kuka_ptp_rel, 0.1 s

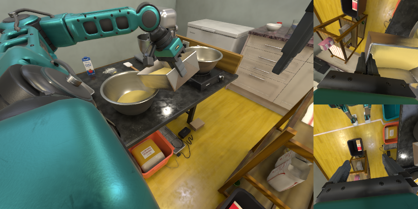R joints 128 8 -89 87 -53 97 -98, 345 40 460, 0 0 -100, 0 100 0, 94. L joints 34 93 -26 120 96 -62 33, 429 351 305, 48 -27 -83, 1 95 -30, 8. Torso joints 265. Camera 92 66 544, 45 58 -68, 79 -62 0

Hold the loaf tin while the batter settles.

L: PTP_REL {A1 -0.03, A2 1.71, A3 -0.92, A4 0.06, A5 1.52, A6 2.48, A7 -1.01}
L: GRIP(0.0)
